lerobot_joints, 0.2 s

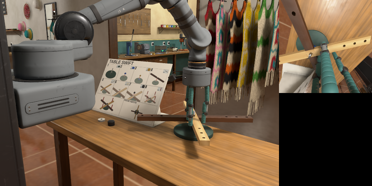R joints -32 58 56 86 -11 44 -17, 580 -101 80, 0 0 -100, -34 -94 0, 54. Torso joints 890. Base. Camera -197 -560 400, 70 67 -24, 69 -72 -1
{"j1.pos": -32.0, "j2.pos": 57.6, "j3.pos": 56.0, "j4.pos": 86.5, "j5.pos": -10.9, "j6.pos": 43.5, "j7.pos": -17.5, "grip.pos": 42, "t1.pos": 890.0, "forward.pos": 0.0, "left.pos": 0.0, "turn_left.pos": 0.0}

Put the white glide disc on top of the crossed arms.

{"j1.pos": -33.6, "j2.pos": 57.8, "j3.pos": 50.7, "j4.pos": 89.7, "j5.pos": -11.7, "j6.pos": 45.9, "j7.pos": -18.9, "grip.pos": 42, "t1.pos": 890.0, "forward.pos": 0.0, "left.pos": 0.0, "turn_left.pos": 0.0}
